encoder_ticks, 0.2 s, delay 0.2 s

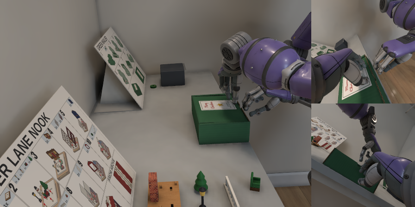R joints 46 35 -86 117 -66 -85 96, 413 -53 824, 77 -1 -64, 64 -1 77, 17, tips 15 31 124, 24 63 125, 6 63 125, -10 40 66. L joints 83 21 -63 91 78 -70 -31, 471 -53 873, -4 0 -100, -2 100 0, 30, tips 15 -24 124, 24 -69 125, 6 -69 126, -10 -41 66. Torso joints 421. Base. Camera 707 864 1273, 2 -92 -40, -100 1 -7
2570,2442,1067,3380,1293,1081,3139,17,15,31,124,24,63,125,6,63,125,-10,40,66,2987,2292,1330,3084,2941,1247,1692,30,15,-24,124,24,-69,125,6,-69,126,-10,-41,66,421,0,0,2048

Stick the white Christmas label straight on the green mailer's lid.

2618,2630,1066,3515,1353,1201,3174,55,15,12,125,24,82,125,6,82,125,-10,41,66,3008,2354,1369,3130,2992,1203,1685,55,15,-12,124,24,-81,125,6,-82,125,-10,-41,65,421,0,0,2048
